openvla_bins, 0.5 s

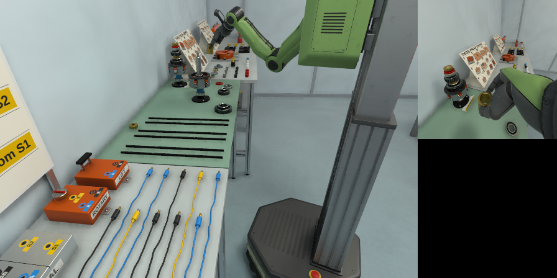R 11 -504 1334, -55 68 49, 8 -54 84, 19, tips 15 24 124, 16 69 125, 7 45 63, -10 43 56. Base. Camera 1303, -4 -86 -51

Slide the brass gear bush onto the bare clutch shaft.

93 126 50 127 87 91 9 128 128 128 128 128 128 128 128 128 128 128 128 128 128 128
